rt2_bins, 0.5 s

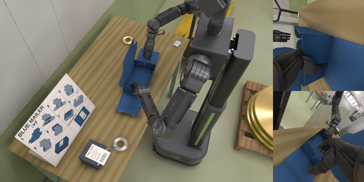R 386 -141 111, 9 4 -99, -19 98 3, 63, tips 13 1 105, 18 78 105, 4 75 106, -11 74 103, -24 78 91. L 414 129 26, 65 6 -75, 8 99 15, 0, tips 13 -34 104, 19 -45 106, 4 -42 105, -11 -39 101, -24 -40 91. Base. Camera 113 932 1328, 18 -52 -83, -94 -33 1

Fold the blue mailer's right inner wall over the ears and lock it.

0 149 32 116 113 127 97 19 128 128 128 128 128 128 128 129 128 128 130 128 128 129 127 128 128 128 128 128 128 254 128 128 128 128 128 128 128 128 128 128 128 128 128 128 128 128 128 128
